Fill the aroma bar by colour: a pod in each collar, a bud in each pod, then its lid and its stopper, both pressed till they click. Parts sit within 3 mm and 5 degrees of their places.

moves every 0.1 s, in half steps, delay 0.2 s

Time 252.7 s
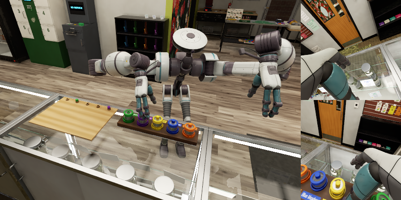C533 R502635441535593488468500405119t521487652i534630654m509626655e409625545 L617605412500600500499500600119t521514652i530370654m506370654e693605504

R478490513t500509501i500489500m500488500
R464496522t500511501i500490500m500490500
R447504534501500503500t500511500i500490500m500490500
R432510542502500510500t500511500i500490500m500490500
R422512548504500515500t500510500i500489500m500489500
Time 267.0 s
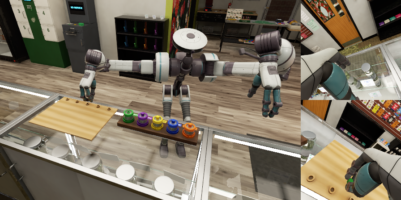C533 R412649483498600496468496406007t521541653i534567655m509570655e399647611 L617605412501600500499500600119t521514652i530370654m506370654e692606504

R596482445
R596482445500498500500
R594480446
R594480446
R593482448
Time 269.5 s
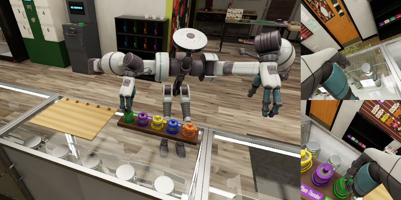C533 R473643451499600496468496405008t521541653i534567655m509571655e404628557 L617604412501600500499500600119t521514652i530370654m506370654e693606504

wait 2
R500502500t501505499i499497499m500498499
Rt500501500i500499500m500499500
R500502500t500499500i500501500m500501500
hold
Rt500499500i500501500m500501500
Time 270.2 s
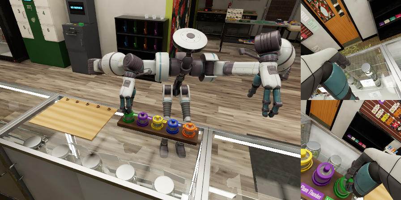C533 R473644451499600496468496405009t521540654i534568655m510571655e404628557 L617604412500600500499500600119t521514652i530370654m506370654e693606504

Rt500499500i500502500m500502500
R500496500t500495500i500506500m500506500
R500494500t501492499i501515499m500511499
R500490500t501490499i500515499m500511499
R500488500t500490500i500513500m500511500
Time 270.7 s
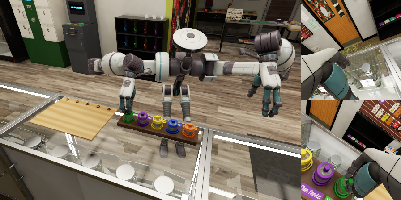C533 R473644451499600496468496405014t521538654i534571655m509574655e404628557 L617604412500600500499500600119t521514652i530370654m506370654e693606504

R500482500499500502500i499507500
R499480502495500502500t500497500
R497480505484500505500t500501500
R494480508473500509500
R489484513465500512500
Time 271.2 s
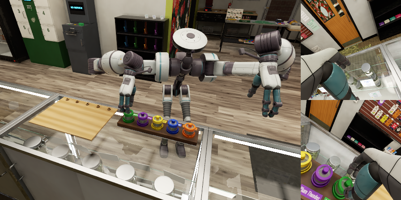C533 R473640451498600494469494405041t521526653i534588655m510588654e404627556 L617605412500600500499500600119t521514652i530370654m506370654e693606504

R486490515465500512500
R486496515471500510500
R488496512476500508500
R492498507483500507500
R496500504488500505500
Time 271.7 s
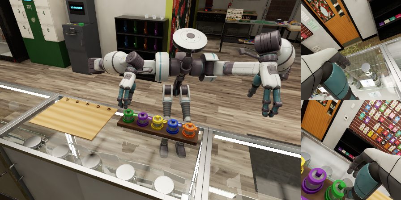C533 R469636453489594469470467410040t521528653i533588654m510588655e401631567 L617604413500600500499500600119t521514652i530370654m506370654e693606504

R496500503495500502500
hold
hold
hold
Rt505502501i501505501m500501500
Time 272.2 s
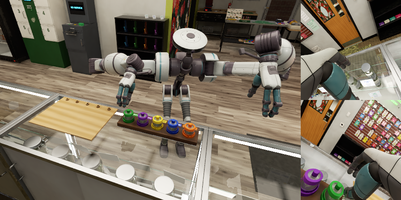C533 R468636454486591460471458414040t521528653i533588654m510588655e399633572 L617604412500600500499500600119t521514652i530370654m506370654e693606504

Rt536519497i502529500m500516504
Rt560544482i503557490m500550502
Rt560566461i503569476m498574490
Rt527576446i502558468m497576474
Rt495562452m497547476
Rt482537472i500515486
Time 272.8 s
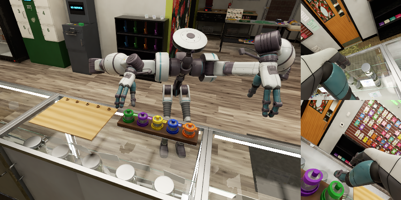C533 R468636454486591460471458414053t580565639i537641647m509635658e399633572 L617604412500600500499500600119t521514652i530370654m506370654e693606504

Rt492512490i498500500m499503497
Rt496494506i492473522m499473516
Rt493475515i487431536m499415517
Rt479458516i491400527m501382477
Rt464446504i497413509m503405445
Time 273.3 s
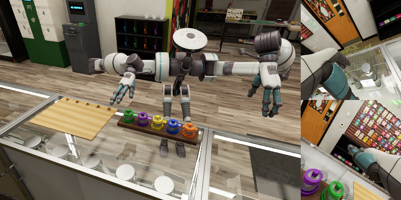C533 R468636454486591460471458414028t578624594i535668629m506676638e399633572 L617604412500600500499500600119t521514652i530370654m506370654e693606504

Rt464455495i501449497m503456444
Rt475471493
Rt486485494i500495499m500499491
Rt494497495i501493498
R506506496t498499498i500497499
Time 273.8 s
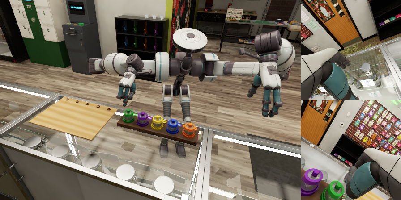C533 R468636454486591460471458414000t539560607i525566656m509555596e399633572 L617604412500600500499500600119t521514652i530370654m506370654e693606504

R518518491t498499498i500498499
R522526491t498499498i500497499
R517524493
R505520498t499501498
R500520500
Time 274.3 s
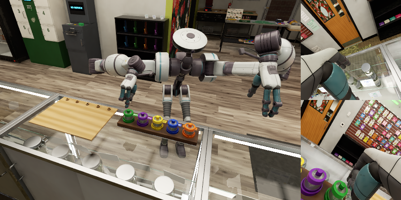C533 R471639453486591460471458414000t530554601i526560654m508555593e400632570 L617604412501600500499500600119t521514652i530370654m506370654e693606504

R497520501
R498520499
R499522497500500500500
R499528497i500499500
R498534495
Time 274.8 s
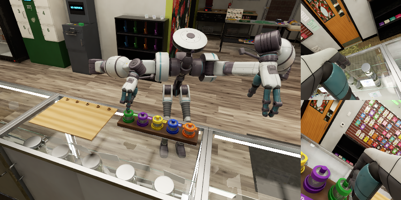C533 R471642453486591460471458414000t530554600i526560654m508555593e400633570 L617604413500600500499500600119t521514652i530370654m506370654e692606504

R498536495
R496536494i501496499
R496536494i501496499
R496530491
R496516494i501494498
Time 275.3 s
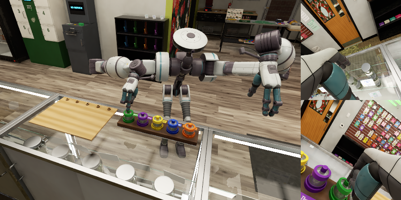C533 R472643453486590458471456415000t529554600i525563655m508555593e400634571 L617604413500600500499500600119t521514652i530370654m506370654e693606504

R496502494i501493498e501502489
R498488495
R491476500
R480468508i500496499
R477474511i499500500
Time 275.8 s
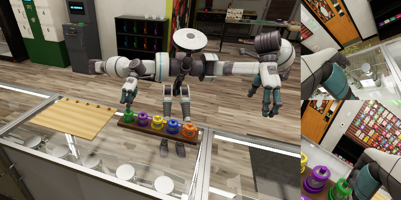C533 R471642452486590459471457414000t529554600i526560654m508555593e400634570 L617605412500600500499500600119t521514652i530370654m506370654e692606504

R486488506i500501500
hold
Ri500501500
hold
R503500499
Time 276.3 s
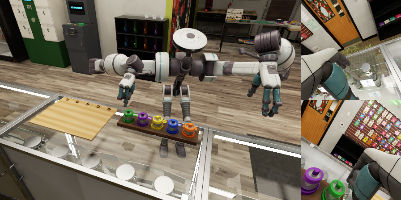C533 R468637454486591460471458414000t529554600i526559653m508555593e399634573 L617604413501600500499500600119t521514652i530370654m506370654e692606504

R515498496
R534500490
R554500482
R566500475e520480425
R573500474e522480419
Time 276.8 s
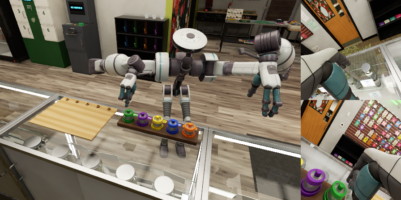C533 R470637453487591460471458414000t529553600i526559653m508555593e400632569 L617604413501600500499500600119t521514652i530370654m506370654e692606504

R572502476e527478419
R561506481e524484434
R546510483
R527516491
R511518496
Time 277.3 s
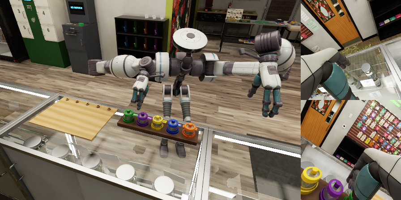C533 R488637447486591460471458414000t529553600i526559653m508555593e406627551 L617604412501600500499500600119t521514652i530370654m506370654e692605504

R502520501
R500520500
R500520500
R498520499
R499524497i499502501
